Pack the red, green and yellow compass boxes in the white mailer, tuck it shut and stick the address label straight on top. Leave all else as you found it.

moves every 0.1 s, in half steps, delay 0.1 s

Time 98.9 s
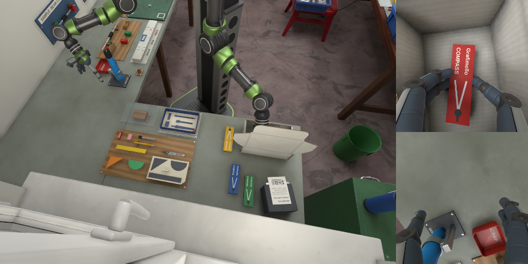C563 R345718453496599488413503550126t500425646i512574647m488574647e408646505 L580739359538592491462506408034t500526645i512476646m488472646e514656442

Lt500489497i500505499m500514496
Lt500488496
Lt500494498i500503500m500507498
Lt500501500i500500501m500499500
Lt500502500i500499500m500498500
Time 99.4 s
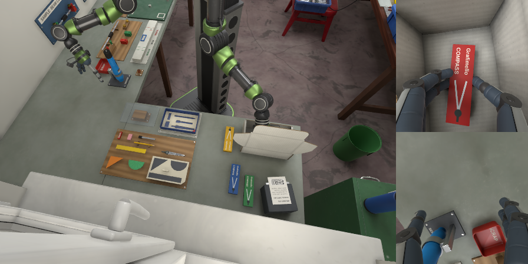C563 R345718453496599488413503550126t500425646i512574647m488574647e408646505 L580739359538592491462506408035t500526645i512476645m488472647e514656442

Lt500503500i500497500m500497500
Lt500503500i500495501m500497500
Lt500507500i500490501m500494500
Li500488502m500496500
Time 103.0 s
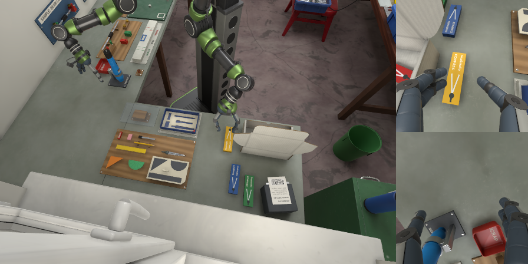C563 R345718453496599488413503550126t500425646i512574647m488574647e408646505 L530726368500580441401507510053t500536646i512465647m488466647e497651464

L515530494494512495500
hold
hold
hold
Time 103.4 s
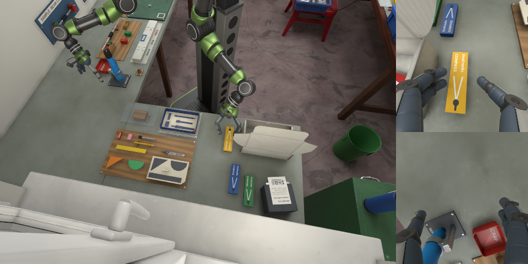C563 R345718453496599488413503550126t500425646i512574647m488574647e408646505 L532731367498578438402511517053t500536646i512465647m488466647e499652460

hold
L502508498t500508499i500492500m500492500
L501516494t500510499i500490500m500489500
L501526492t500509500i500491500m500491500
L501532488
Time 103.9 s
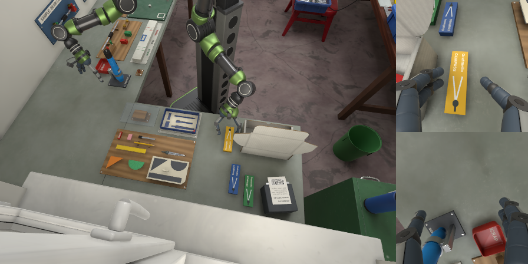C563 R345718453496599488413503550126t500425646i512574647m488574647e408646505 L532733366498578438402511517071t500545645i512457647m488457647e500653459

L501536488
L501534490
L501530492
L501524494
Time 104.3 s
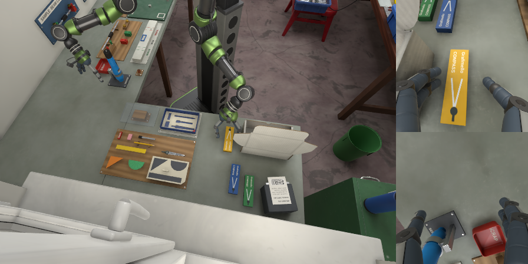C563 R345718453496599488413503550126t500425646i512574647m488574647e408646505 L531738364498578438402511517074t500546646i512455647m488455647e502653457

L500516496
hold
hold
hold
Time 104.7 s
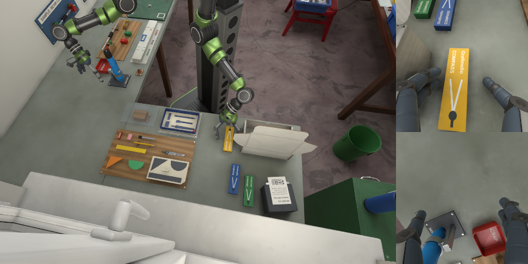C563 R345718453496599488413503550126t500425646i512574647m488574647e408646505 L531740364497578438402510517074t500546646i512455647m488455647e504654456

hold
Lt500492500i500508500m500508500
Lt500488500i500512500m500512500
Li500512500m500512500
Lt500488500i500512500m500512500
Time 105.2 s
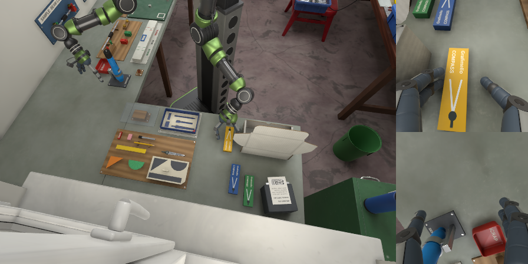C563 R345718453496599488413503550126t500425646i512574647m488574647e408646505 L531740364497578438402510517060t500540646i512463647m488463647e504654455

Lt500488500i500512500m500512500
Lt500488500i500505500m500505500
Lt500495500i500505500m500506500
Lm500506500
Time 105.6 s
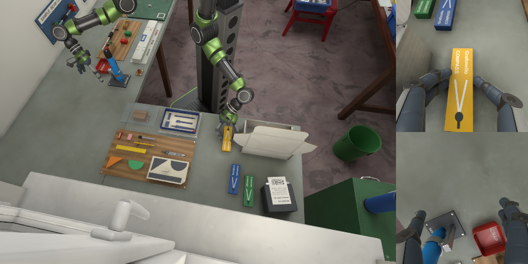C563 R345718453496599488413503550126t500425646i512574647m488574647e408646505 L532740364498578438402511517037t500527646i512474647m488471647e504654456

Lt500496499i500504499m500505499
Lt500490497i500506498m500508498
Lt500486495i500509497m500512497
Lt500488496i500510497
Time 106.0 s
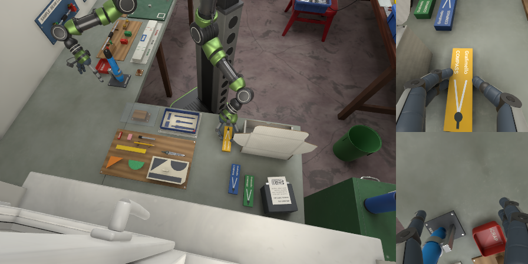C563 R345718453496599488413503550126t500425646i512574647m488574647e408646505 L532740364498578438402511517034t500525645i512476647m488471647e504654456

Li500511497m500513497
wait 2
L499480510
L498458520502498502500
L492440535504494502500t500491498i500510497m500511497
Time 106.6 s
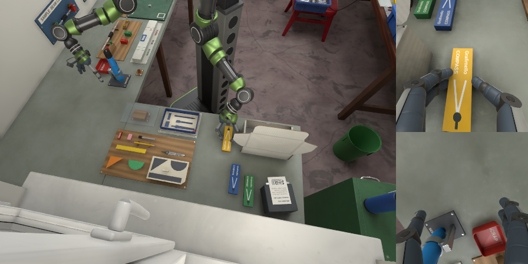C563 R345718453496599488413503550126t500425646i512574647m488574647e408646505 L531740364498578438402511517033t500524644i512476647m488472647e504654456

L486434549507488505500t500493499i500508498m500509498
L485434559511482507500
L493430560513476510500t500491498i500509498m500509498
L512420550511472509500t500489497m500510498
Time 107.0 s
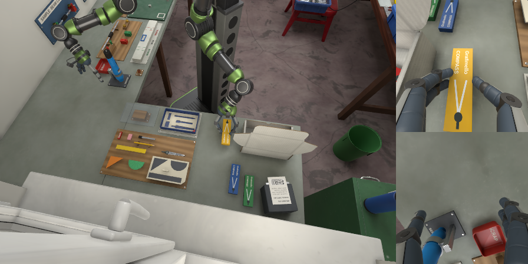C563 R345718453496599488413503550126t500425646i512574647m488574647e408646505 L530730370500580441401508512034t500526645i512477646m488472647e497651463

L532410536509466509500t500488496i500510497m500511497
L551408516505462507500
L564414503504456504500t500489497
L576432491502450500500
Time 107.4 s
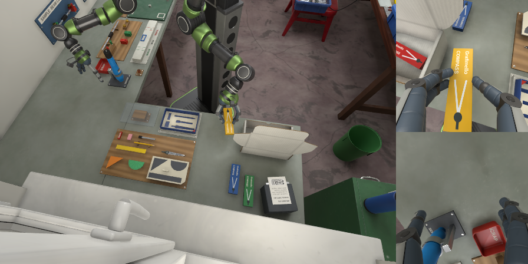C563 R345718453496599488413503550126t500425646i512574647m488574647e408646505 L533717377506584446400503495033t500525645i512477647m488472647e488648466

L585452482500442496500
L592472472499436492500
L598486469497432490500
L603496466497430488500
